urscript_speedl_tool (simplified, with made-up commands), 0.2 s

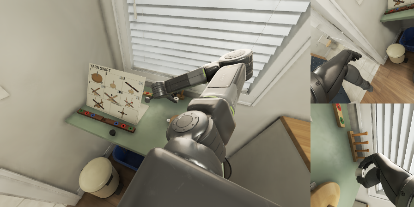R 142 462 533, 65 76 5, 0 -6 100, 24, tips 15 27 124, 24 65 125, 7 66 125, -10 43 56, -22 42 51. L -487 346 -164, 0 100 0, 61 0 -79, 96, tips 15 12 123, 21 -106 124, 4 -106 125, -13 -107 122, -28 -104 102. Base. Head -62 43. Camera 1401, 2 69 73, 100 -3 0

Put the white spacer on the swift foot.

right: speedl(in_tool([-0.067, -0.165, 0.001, 0.44, -0.09, 0.52]), a=5)
right: rq_move(232)
right: set_thumb([0.000, 0.000, 0.000])
right: set_index([0.000, 0.000, 0.000])
right: set_middle([0.000, 0.000, 0.000])
right: set_ring([0.000, 0.000, 0.000])
right: set_little([0.000, 0.000, 0.000])
left: speedl(in_tool([0.000, 0.000, 0.000, 0.00, 0.00, 0.00]), a=5)
left: rq_move(0)
left: set_thumb([0.000, 0.000, 0.000])
left: set_index([0.000, 0.000, 0.000])
left: set_middle([0.000, 0.000, 0.000])
left: set_ring([0.000, 0.000, 0.000])
left: set_little([0.000, 0.000, 0.000])
set_base([0.000, 0.000, 0.00])
set_head([0.00, 0.00])
